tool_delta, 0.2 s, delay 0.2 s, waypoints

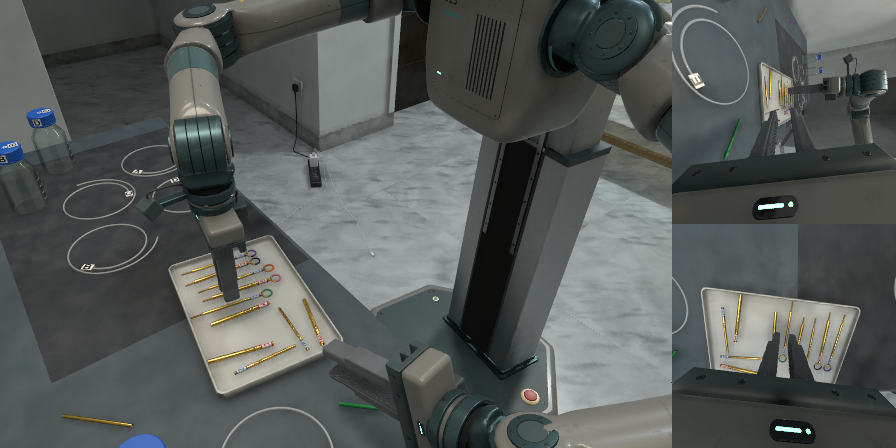R -173 574 585, 0 100 1, -45 -1 89, 16. L 3 514 396, -64 34 69, -24 -94 24, 24. Base. Camera 1425, 0 61 80, 100 0 0

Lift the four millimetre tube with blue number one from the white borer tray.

R501499511500501500500 L500501500501500501500 B500500500
